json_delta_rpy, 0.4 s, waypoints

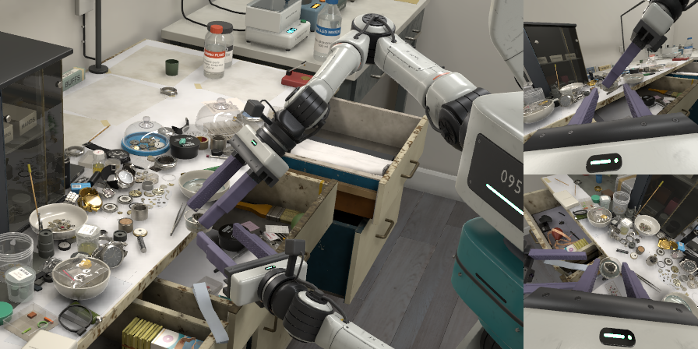R 499 -354 80, 71 1 -71, 1 -100 0, 52. L 486 -285 68, 17 -98 -2, -98 -17 0, 60. Camera 967 892 850, -37 -81 -46, -92 38 8

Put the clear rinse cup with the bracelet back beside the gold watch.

{"right": {"position": {"x": 49.7, "y": -52.7, "z": -1.3}, "rotation": {"roll": 0.1, "pitch": 0.1, "yaw": -8.8}, "grip": 0.38}, "left": {"position": {"x": -11.1, "y": 60.1, "z": 16.4}, "rotation": {"roll": 10.0, "pitch": 1.9, "yaw": 0.0}}}
